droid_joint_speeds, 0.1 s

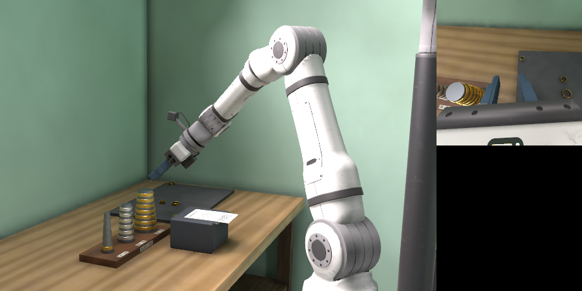R joints 37 18 107 62 38 87, 605 -261 141, 71 14 -69, 19 -98 0, 34. Torso joints 359. Base. Camera -77 1003 465, 36 -92 -17, -93 -37 2

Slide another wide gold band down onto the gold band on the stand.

[0.30, 0.43, -0.44, -0.04, 0.22, -0.17, 0.69, 0.000, 0.000, 0.000, 0.00]
